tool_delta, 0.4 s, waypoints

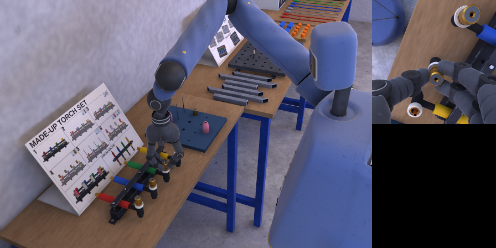R -117 913 1052, 0 100 0, -100 0 7, 7, tips 0 -16 177, 15 14 177, -15 13 178. Base. Camera 998, -3 58 81, 100 5 0

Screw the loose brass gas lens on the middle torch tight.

R500501500500500459506t500496500i500504500m500504500 B500501500
